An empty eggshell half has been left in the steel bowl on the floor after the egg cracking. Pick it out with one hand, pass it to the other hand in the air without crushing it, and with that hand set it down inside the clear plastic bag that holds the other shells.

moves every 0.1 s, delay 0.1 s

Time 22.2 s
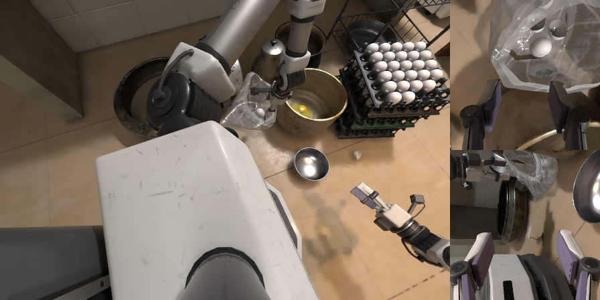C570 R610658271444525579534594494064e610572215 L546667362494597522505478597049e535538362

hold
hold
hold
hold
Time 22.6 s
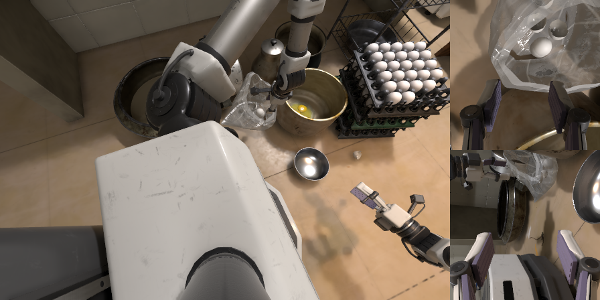C570 R610658271444525579534594494064e610572215 L546667362494597522505478597049e535538362

hold
hold
hold
hold
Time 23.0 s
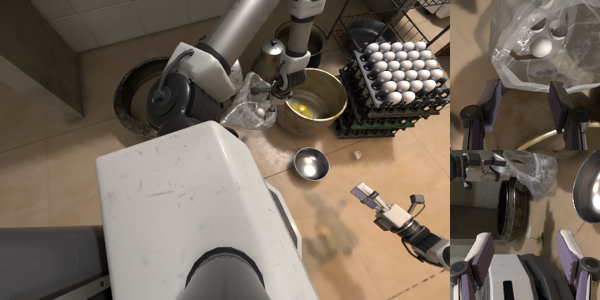C570 R610658271444525579534594494064e610572215 L546667362494597522505478597049e535538362

done
